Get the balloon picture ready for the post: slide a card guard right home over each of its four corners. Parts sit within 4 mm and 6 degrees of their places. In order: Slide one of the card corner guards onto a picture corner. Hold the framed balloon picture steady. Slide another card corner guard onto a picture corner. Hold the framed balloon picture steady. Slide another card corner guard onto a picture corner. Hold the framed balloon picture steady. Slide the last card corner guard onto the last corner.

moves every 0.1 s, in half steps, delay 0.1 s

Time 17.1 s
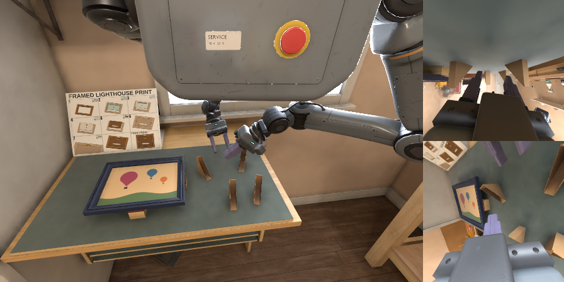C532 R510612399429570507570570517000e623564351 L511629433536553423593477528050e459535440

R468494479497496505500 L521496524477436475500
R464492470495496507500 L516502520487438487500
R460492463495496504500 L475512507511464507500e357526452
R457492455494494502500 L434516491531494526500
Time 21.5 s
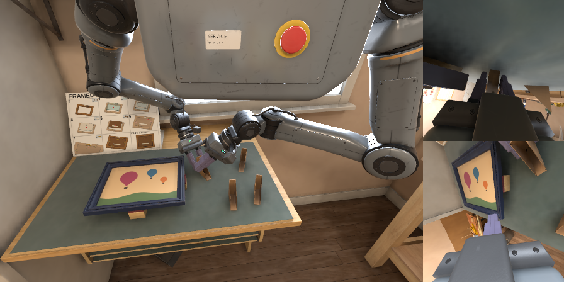C532 R486609379430572496570569516000e604572347 L486639414540572443582500557031e412547416

hold
L498500501500500500489
hold
hold
hold
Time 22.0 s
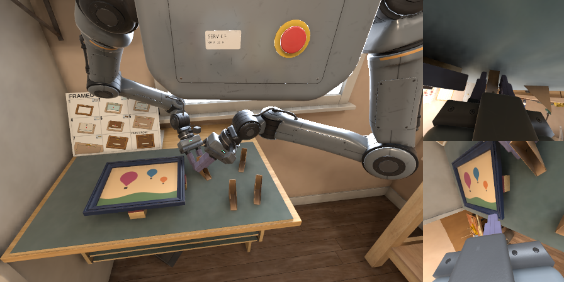C532 R486609379430572496570569516000e604572347 L486639414540572443582500557023e412547416

hold
hold
R497500500 L501482502500502500495
R494500499500500497500 L500462503
R490500500502500493500 L492440503503498485500
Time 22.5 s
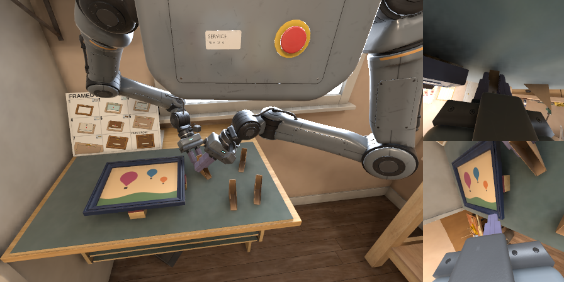C532 R486609379431572496571569516000e603572347 L486635415539572443582500557022e411545417

R487500500501502492500 L483424501508492465500
R484500500502502493500 L466420502513484446500
R487502503502500493500 L451422506518478432505
R487502506502500493500 L427432514521472430500
